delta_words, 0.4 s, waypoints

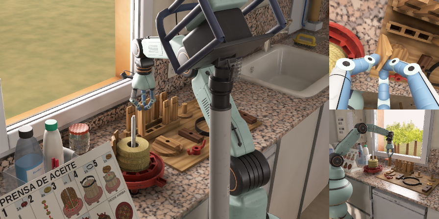R -52 858 1714, 0 100 2, 83 -1 55, 4, tips 0 -16 146, -1 4 143, -10 5 145. Base. Camera 1060, 2 45 89, 100 -4 0

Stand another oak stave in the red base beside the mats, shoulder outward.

R left 11 up 2 near 22 tipnear 1 ccw 26 tipleft 1 open 25t499530480i475481472m531483472
